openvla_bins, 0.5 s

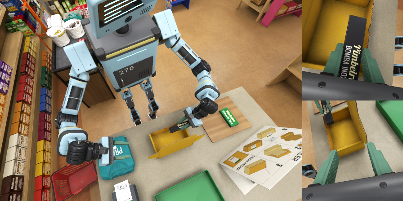R -113 232 657, 82 15 55, 18 84 -50, 50. L 182 152 853, -56 59 58, -34 -80 49, 32. Base. Camera 951, -8 -51 -86

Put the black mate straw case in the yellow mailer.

128 128 128 128 128 128 116 70 172 110 128 128 128 51 128 128 128
